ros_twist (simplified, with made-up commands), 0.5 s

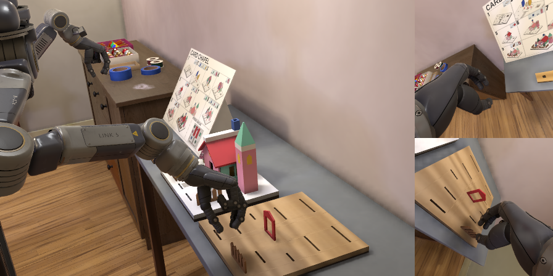R 429 -460 81, 0 -46 -89, 100 0 0, 17, tips 15 31 125, 24 63 125, 7 63 125, -10 40 66, -22 39 60. L 333 470 223, 0 1 -100, -91 -42 0, 28, tips 15 -25 124, 24 -68 125, 6 -68 125, -10 -40 66, -21 -39 59. Base. Camera 136 -1258 635, 30 87 -39, 93 -36 -9

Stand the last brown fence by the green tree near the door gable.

right_twist: {linear: {x: 0.011, y: -0.029, z: -0.047}, angular: {x: -0.01, y: 0.00, z: 0.00}}
right_gripper: {position: 0.017}
right_thumb: {thumb_x: 0.000, thumb_y: 0.000, thumb_z: 0.000}
right_index: {index_x: 0.000, index_y: 0.000, index_z: 0.000}
right_middle: {middle_x: 0.000, middle_y: 0.000, middle_z: 0.000}
right_ring: {ring_x: 0.000, ring_y: 0.000, ring_z: 0.000}
right_little: {little_x: 0.000, little_y: 0.000, little_z: 0.000}
left_twist: {linear: {x: 0.000, y: 0.000, z: 0.000}, angular: {x: 0.00, y: 0.00, z: 0.00}}
left_gripper: {position: 0.028}
left_thumb: {thumb_x: 0.000, thumb_y: 0.000, thumb_z: 0.000}
left_index: {index_x: 0.000, index_y: 0.000, index_z: 0.000}
left_middle: {middle_x: 0.000, middle_y: 0.000, middle_z: 0.000}
left_ring: {ring_x: 0.000, ring_y: 0.000, ring_z: 0.000}
left_little: {little_x: 0.000, little_y: 0.000, little_z: 0.000}
cmd_vel: {linear: {x: 0.000, y: 0.000}, angular: {z: 0.000}}
